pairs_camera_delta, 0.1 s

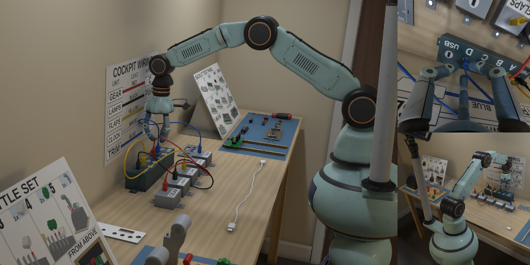R -138 16 1731, -7 96 28, -42 23 -88, 23, tips 0 -19 147, 17 10 147, -16 10 147. Base. Camera 636, 7 -96 -29

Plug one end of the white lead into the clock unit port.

position x=+5 y=-10 z=-1 grip=+1 thumb thumb_x=+0 thumb_y=-2 thumb_z=+0 index index_x=+1 index_y=+1 index_z=+0 middle middle_x=-1 middle_y=+1 middle_z=+0 | base forward=+0 left=+0 turn_left=+0.0
